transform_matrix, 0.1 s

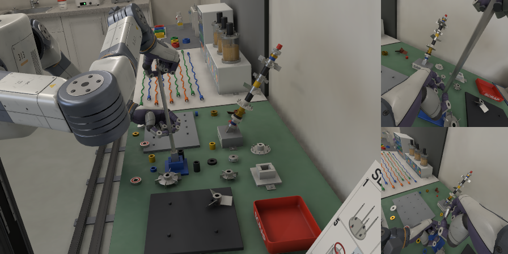R 457 36 291, -16 32 -93, 87 50 2, 0, tips 18 35 106, 18 56 108, 7 45 62, -10 43 56, -22 41 51. L 472 18 115, 44 -74 -52, -87 -50 -2, 2, tips 17 -34 106, 19 -57 107, 7 -45 62, -10 -43 56, -22 -42 51. Camera 491 -976 612, 3 90 -43, 99 -8 -9
right matrix: -0.474 0.865 -0.162 0.457 0.803 0.501 0.324 0.036 0.362 0.024 -0.932 0.291; gripper: 0.000; thumb: 0.018 0.035 0.106; index: 0.018 0.056 0.108; middle: 0.007 0.045 0.062; ring: -0.010 0.043 0.056; little: -0.022 0.041 0.051
left matrix: 0.241 -0.866 0.437 0.472 -0.459 -0.499 -0.735 0.018 0.855 -0.023 -0.518 0.115; gripper: 0.002; thumb: 0.017 -0.034 0.106; index: 0.019 -0.057 0.107; middle: 0.007 -0.045 0.062; ring: -0.010 -0.043 0.056; little: -0.022 -0.042 0.051

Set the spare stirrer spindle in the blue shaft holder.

right matrix: -0.474 0.865 -0.162 0.455 0.803 0.501 0.323 0.037 0.360 0.023 -0.933 0.291; thumb: 0.019 0.043 0.102; index: 0.021 0.048 0.103; ring: -0.010 0.042 0.056; little: -0.021 0.041 0.051
left matrix: 0.241 -0.866 0.438 0.470 -0.458 -0.499 -0.735 0.021 0.856 -0.024 -0.517 0.115; gripper: 0.000; thumb: 0.019 -0.042 0.102; index: 0.020 -0.050 0.104; middle: 0.007 -0.045 0.063; little: -0.021 -0.041 0.052
